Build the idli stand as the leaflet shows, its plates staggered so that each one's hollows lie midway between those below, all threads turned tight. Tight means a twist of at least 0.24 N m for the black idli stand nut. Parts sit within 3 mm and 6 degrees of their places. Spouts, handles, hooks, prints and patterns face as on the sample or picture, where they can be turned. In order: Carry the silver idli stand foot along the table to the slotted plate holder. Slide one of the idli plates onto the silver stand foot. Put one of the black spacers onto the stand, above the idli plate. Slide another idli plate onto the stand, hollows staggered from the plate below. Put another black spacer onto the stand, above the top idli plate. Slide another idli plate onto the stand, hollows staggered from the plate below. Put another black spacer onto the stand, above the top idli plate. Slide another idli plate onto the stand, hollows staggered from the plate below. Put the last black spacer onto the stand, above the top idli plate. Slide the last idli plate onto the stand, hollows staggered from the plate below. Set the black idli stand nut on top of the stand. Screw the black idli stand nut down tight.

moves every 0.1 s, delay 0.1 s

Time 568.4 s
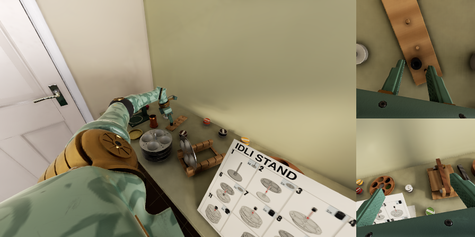C534 R613522212563549560569500428110e562514112 L486624423524597509536500407034e443559352 E559534

L503514500
L501512500
L500508500
L500504500
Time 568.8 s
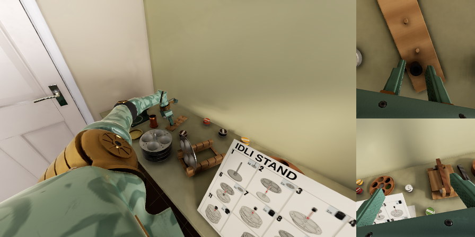C534 R613522212563549560569500428110e562514111 L487629423525597509535500406034e446562352 E559534

L500502499
hold
L500500500
hold
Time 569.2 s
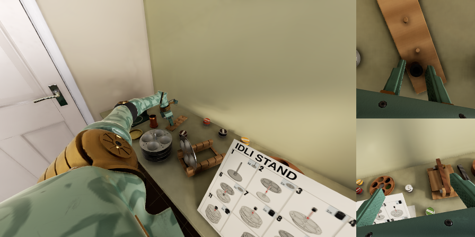C534 R613522212563549560569500428110e562514112 L487630423525597509535500406034e446563352 E559534

L500500500500500500466
hold
hold
hold
